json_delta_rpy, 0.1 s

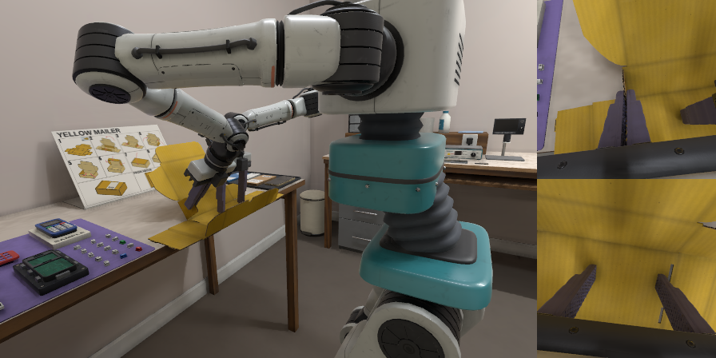R 505 4 16, 14 1 -99, 7 -100 0, 90. L 523 146 58, 66 3 -75, 5 -100 0, 3. Base. Camera -99 615 300, 58 -78 -23, -81 -59 -4

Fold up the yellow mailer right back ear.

{"left": {"position": {"x": -3.5, "y": 0.0, "z": -4.6}, "grip": 0.00}}
